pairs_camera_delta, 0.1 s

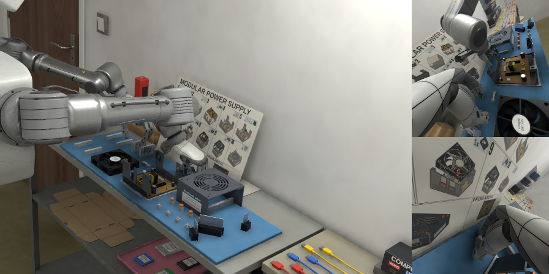R -42 147 1889, -9 91 40, 93 22 -28, 1, tips 18 38 122, 19 63 125, 7 46 80, -11 44 72. L -246 -1 1953, -9 91 40, -99 -14 9, 44, tips 14 -21 134, 25 -81 136, 7 -81 136, -11 -43 71. Base. Camera 922, 9 -91 -41

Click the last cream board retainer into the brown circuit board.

R: grip=-1 thumb thumb_x=+0 thumb_y=+3 thumb_z=-1 index index_x=+0 index_y=-4 index_z=-2 middle middle_x=+0 middle_y=+1 middle_z=-1 ring ring_x=+0 ring_y=+0 ring_z=-1 | L: grip=+1 thumb thumb_x=+0 thumb_y=+0 thumb_z=+0 index index_x=+0 index_y=-1 index_z=+0 middle middle_x=+0 middle_y=+0 middle_z=+0 ring ring_x=+0 ring_y=+0 ring_z=-1
